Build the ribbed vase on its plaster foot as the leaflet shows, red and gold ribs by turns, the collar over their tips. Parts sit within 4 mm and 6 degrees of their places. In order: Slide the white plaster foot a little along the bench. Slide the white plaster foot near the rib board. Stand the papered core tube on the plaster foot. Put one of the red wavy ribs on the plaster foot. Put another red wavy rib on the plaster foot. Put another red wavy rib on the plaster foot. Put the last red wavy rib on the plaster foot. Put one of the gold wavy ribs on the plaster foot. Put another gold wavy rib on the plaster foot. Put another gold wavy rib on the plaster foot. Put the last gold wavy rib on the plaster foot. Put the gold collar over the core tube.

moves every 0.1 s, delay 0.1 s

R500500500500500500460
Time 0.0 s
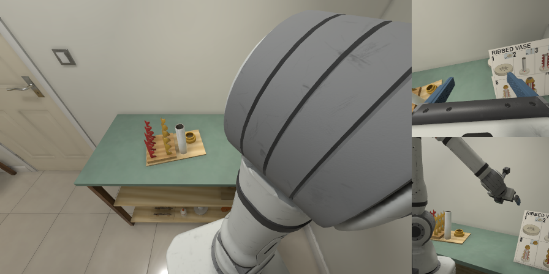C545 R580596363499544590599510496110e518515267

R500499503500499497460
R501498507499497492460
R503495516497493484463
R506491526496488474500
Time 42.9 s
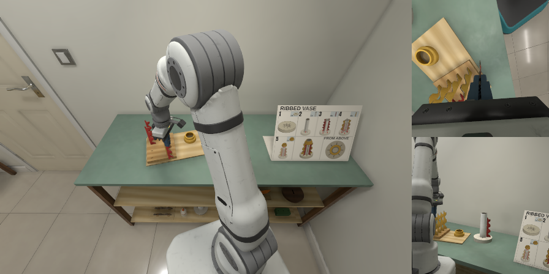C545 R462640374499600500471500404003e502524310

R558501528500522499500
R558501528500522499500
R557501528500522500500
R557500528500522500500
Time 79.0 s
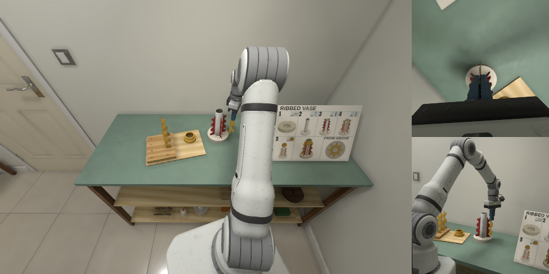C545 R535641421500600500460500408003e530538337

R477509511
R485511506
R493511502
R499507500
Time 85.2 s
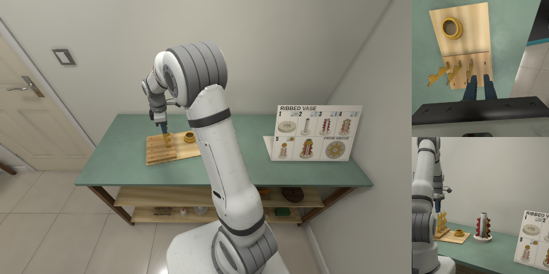C545 R449635388500600501524501403014e495531319

R497500499499499500500
hold
hold
R501499507500500500511
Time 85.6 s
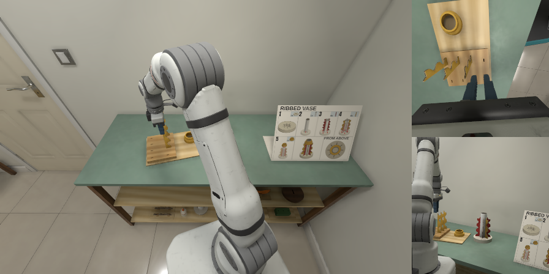C545 R448635388500600500525500403014e494531319

R501500515
R500503521
R500508522
R500516515
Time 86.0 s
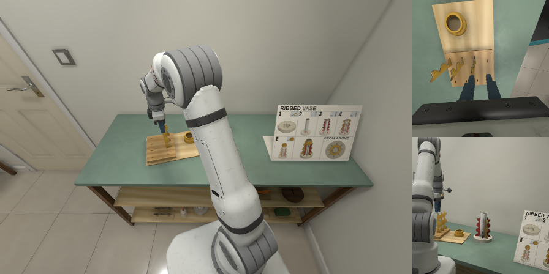C545 R448636394500600500525500403025e493535324

R500524507
R500528502
R500527500
R500522499
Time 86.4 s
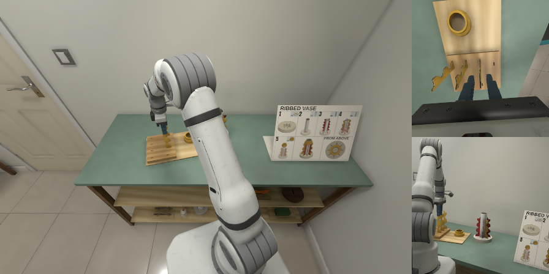C545 R448646397500600499525499403025e490539329

R500514499
R500507500
hold
R500500500
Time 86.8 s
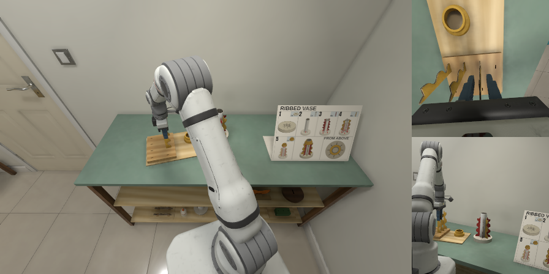C545 R448651397500600500525500403025e489541330

hold
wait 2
R500500500501499500476
hold
R500499500500500500500
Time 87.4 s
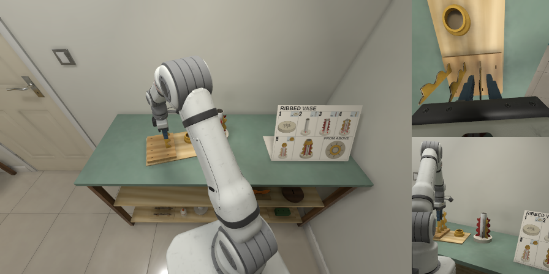C545 R448651397500600501526500403020e489541330

hold
R500500500
hold
hold
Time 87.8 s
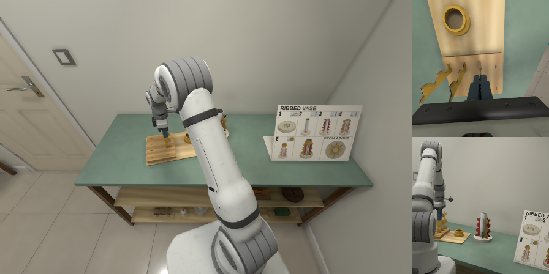C545 R448651397500600500526500403003e489541330

hold
R500492500
R500482499
R500474499
R501472499
R504480501500499500500
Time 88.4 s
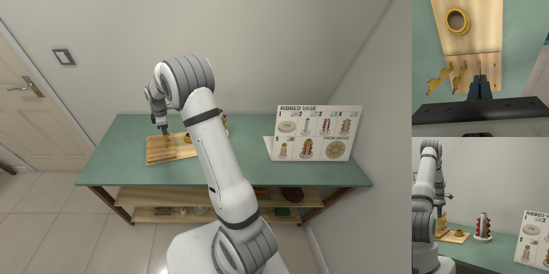C545 R448643397500600500526500403003e491537327

R509490503500498500500
R517497512500495500500
R523499524500492500500
R521500541500488500500
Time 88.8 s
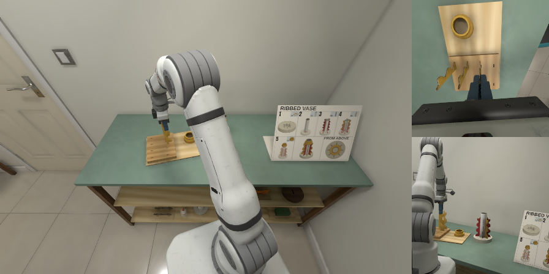C545 R453639400500600500531500405003e495537329

R515501554500486500500
R513501561500485500500
R517501559501486500500
R527500549501486500500
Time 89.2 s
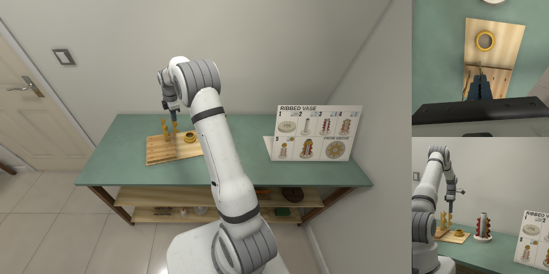C545 R460640422500600499549500413003e496550343

R537500539501486500500
R549500531501486500500
R558500526501485499500
R563500523501485499500
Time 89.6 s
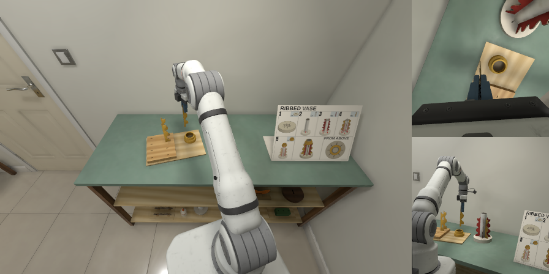C545 R477640438499600500566500425003e504557352

R564500522500485499500
R564500522500484500500
R563501521500484500500
R561501516501485500500
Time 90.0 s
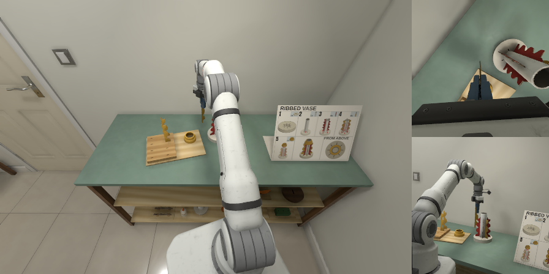C545 R503640448499600500581500442003e516562357

R557501509501487499500
R547500500501489499500
R533500491500491499500
R514501481
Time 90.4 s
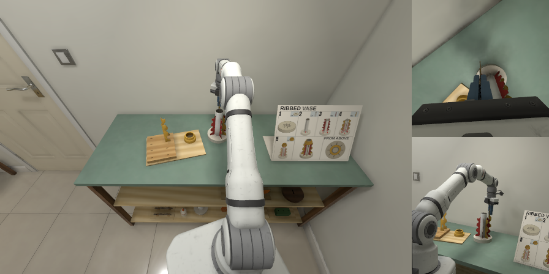C545 R525641450499600501590501457003e526562357

R499502474500498500500
R491505472
R490508475
R493511484
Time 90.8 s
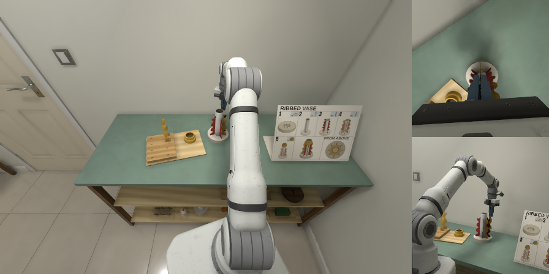C545 R525642440500600501592501460003e525552350

R496511493
R499508499
R500503500
hold
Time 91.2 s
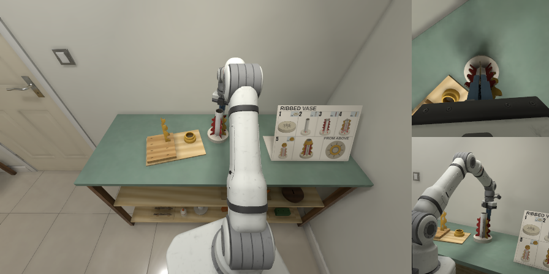C545 R524646437500600500592500460003e525551350

hold
hold
R500501500
R500503499
R500506499
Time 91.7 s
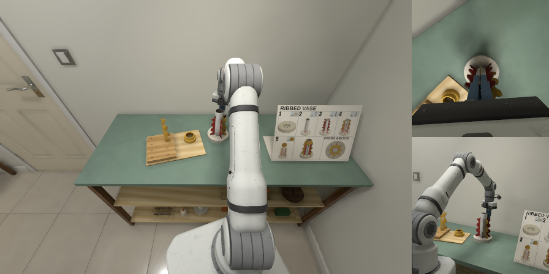C545 R524646437500600500592501460003e525551350

R500508499
R500506500
hold
R500500500
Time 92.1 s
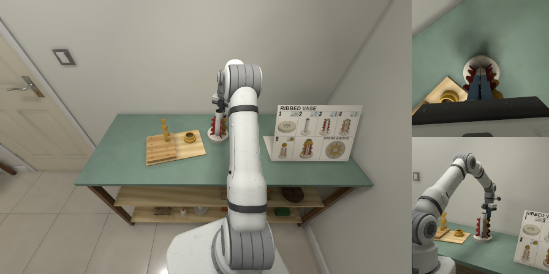C545 R524649437499600500592500460003e525552351

hold
R500501500
R500504500
R500508500
